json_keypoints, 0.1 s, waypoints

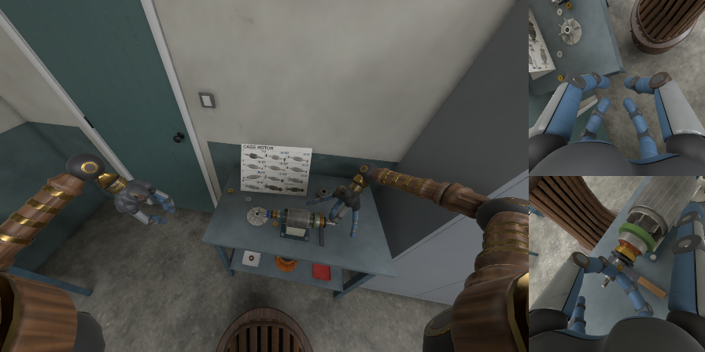R 554 -323 127, -46 54 -71, 74 -21 -64, 1, tips 0 -11 163, 132 0 169, 0 10 163, -121 0 175. L 493 400 286, 0 -42 -91, -96 -25 12, 43, tips 0 31 179, 31 0 179, 0 -31 179, -32 0 179. Base. Head 0 46. Camera 116 1 896, 69 0 -72, 0 -100 0
{"right": {"points": [609.1, -387.0, 212.5, 546.4, -320.3, 134.2, 562.0, -324.8, 120.6], "thumb": [0.0, -10.6, 162.9], "index": [131.6, -0.3, 169.4], "middle": [0.4, 10.2, 162.8], "ring": [-121.3, 0.1, 174.6]}, "left": {"points": [493.3, 450.6, 394.2, 462.8, 391.6, 289.3, 523.6, 407.6, 281.8], "thumb": [0.0, 31.5, 179.0], "index": [31.2, 0.2, 178.8], "middle": [0.4, -31.5, 178.6], "ring": [-31.5, -0.1, 178.7]}, "base": [0.0, 0.0, 0.000], "head": [-0.002, 0.804]}

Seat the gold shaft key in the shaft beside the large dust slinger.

{"right": {"points": [599.0, -384.6, 213.9, 543.7, -319.5, 129.0, 559.6, -324.0, 117.6], "thumb": [0.0, -9.6, 162.9], "index": [132.6, -0.3, 169.4], "middle": [0.4, 9.2, 162.8], "ring": [-121.7, 0.1, 174.1]}, "left": {"points": [493.3, 450.4, 394.4, 462.7, 390.9, 290.0, 523.3, 406.5, 282.3], "thumb": [0.0, 31.7, 179.1], "index": [31.5, 0.2, 178.9], "middle": [0.4, -31.8, 178.7], "ring": [-31.9, -0.1, 178.5]}, "base": [-0.3, 0.0, 0.000], "head": [-0.004, 0.807]}
